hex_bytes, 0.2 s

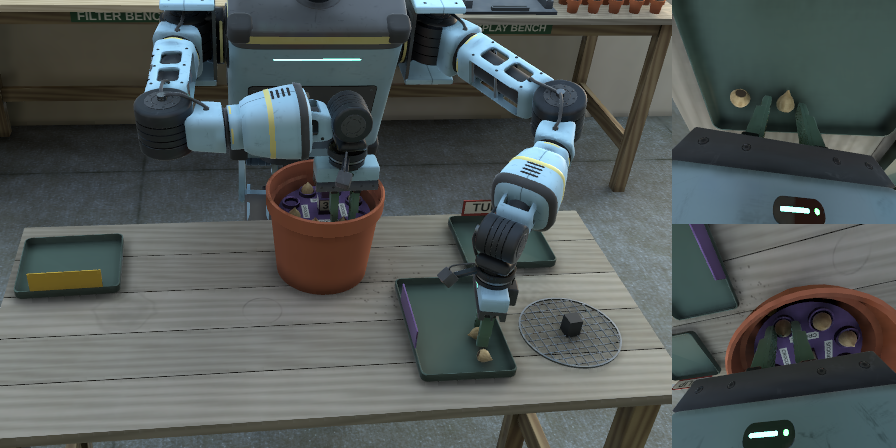R 60 863 1244, 1 100 -2, -99 0 -15, 22. L 317 999 1102, -1 100 -1, 5 1 100, 35. Base. Camera 1780, 3 58 82, 100 -5 0

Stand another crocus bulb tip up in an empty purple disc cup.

80180280B800800800D38801803812800800800AEB800800800
